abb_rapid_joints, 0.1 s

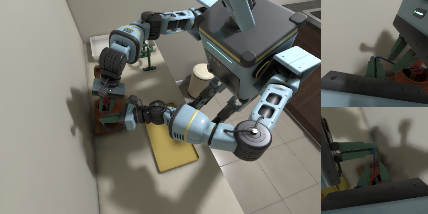R joints 128 2 -91 46 87 -72 -25, 721 -3 222, 40 16 -90, 87 -35 33, 25. L joints 119 28 -100 88 -2 -35 -103, 740 46 233, 90 -41 -14, -43 -83 -34, 3. Torso joints 376. Base. Camera 716 418 765, -30 -49 -82, -88 48 3
T_ROB_R: MoveAbsJ [128.1,1.5,-91.4,46.3,86.6,-71.8,-24.7], vmax, fine, tool0;
T_ROB_R: g_MoveTo 25.5;
T_ROB_L: MoveAbsJ [118.6,27.6,-100.3,88.0,-1.7,-35.4,-102.9], vmax, fine, tool0;
T_ROB_L: g_MoveTo 2.5;
Set_torso [376.2];
Set_base [0.0,0.0,0.0];

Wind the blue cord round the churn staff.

T_ROB_R: MoveAbsJ [127.6,0.9,-91.3,45.1,86.4,-71.4,-25.4], vmax, fine, tool0;
T_ROB_L: g_MoveTo 0.0;
